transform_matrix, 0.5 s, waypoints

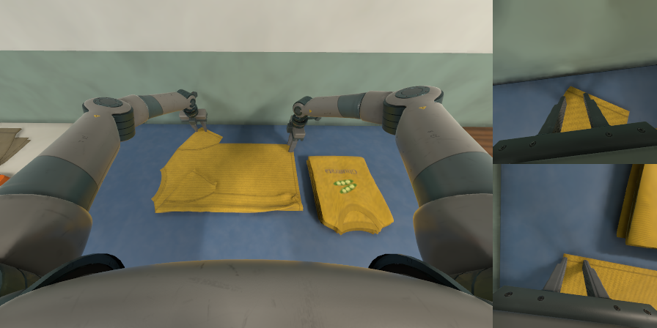R 707 -240 18, 0 0 -100, -100 0 0, 39. L 837 268 22, 28 0 -96, 1 -100 1, 43. Base. Head 0 56. Camera 129 0 715, 55 0 -83, 0 -100 0
right matrix: 0.001 -1.000 0.000 0.707 -1.000 -0.001 -0.004 -0.240 0.004 0.000 -1.000 0.018; gripper: 0.039
left matrix: 0.961 0.009 0.275 0.837 0.010 -1.000 -0.004 0.268 0.275 0.007 -0.961 0.022; gripper: 0.043
base: 0.000 0.000 0.000
head: 0.001 0.978

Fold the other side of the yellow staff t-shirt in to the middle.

right matrix: 0.001 -1.000 0.002 0.706 -1.000 -0.001 0.005 -0.240 -0.005 -0.002 -1.000 0.011
left matrix: 0.963 0.008 0.269 0.838 0.009 -1.000 -0.001 0.268 0.269 0.004 -0.963 0.018
head: 0.003 0.978
